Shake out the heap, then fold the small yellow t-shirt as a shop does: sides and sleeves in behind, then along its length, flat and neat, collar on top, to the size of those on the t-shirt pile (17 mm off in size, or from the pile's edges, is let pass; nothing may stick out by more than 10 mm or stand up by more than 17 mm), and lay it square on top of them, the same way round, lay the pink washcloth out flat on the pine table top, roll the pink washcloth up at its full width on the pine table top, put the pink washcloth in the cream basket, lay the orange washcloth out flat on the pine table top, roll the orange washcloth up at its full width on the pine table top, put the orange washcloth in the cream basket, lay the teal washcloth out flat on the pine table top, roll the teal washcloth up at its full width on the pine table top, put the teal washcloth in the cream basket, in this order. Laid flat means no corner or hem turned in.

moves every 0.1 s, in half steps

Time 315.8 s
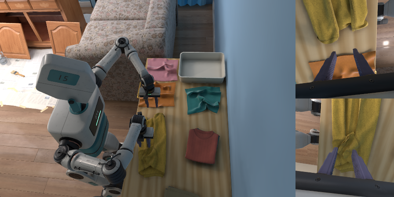C553 R456847427500600499600500494042e435765356 L467862506501600499400501508046e427777568

R493500525500466500500 L507480500503488500500
R495500523500470500500 L507490500501478502500
R495500521502472499500 L506494498501472502500
R495500521500474500500 L506494498501466502500
R497502520500474500500 L508494497501464502500
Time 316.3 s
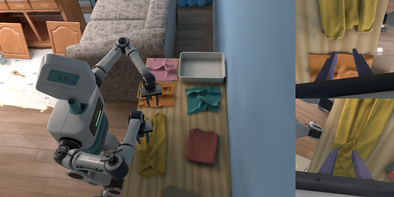C553 R455848433500600499598500521042e438766361 L468859506499600501401500483046e429776567

R497502520500474500500 L510496497501464502500
R497502520500474500500 L510496497503466500500
R497502517500474500500 L510494497503466500500e509488491
R497502517500474500500 L509496496501464502500
R497502517500476500500 L511496495500464500500
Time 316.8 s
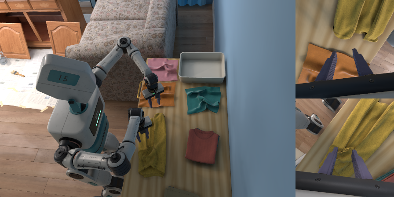C553 R454848438500600499589500545042e439768365 L471858505498600502413499451046e431774565

R497502517500476500500 L512498496500464500500
R497504517500474500500 L513496493501464502500
R499504516500474500500 L513496493501466502500
R499504516501474502500 L513498493501466502500
R498504514501474502500 L515498494503464500500
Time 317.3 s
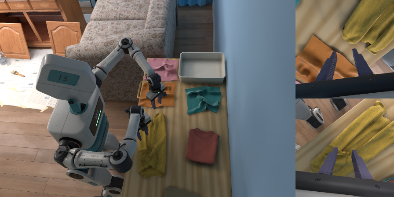C553 R454849442500600500575500566042e441769369 L475857503496600502434499425046e434774562

R498504514500474500500 L517498493503464500500
R498504511500474500500e502498513 L516498491500464500500e512490486
R498506511500474500500 L516498491500466500500
R500506510500474500500 L519498492501466502500
R500506510500474500500 L517500490501464502500
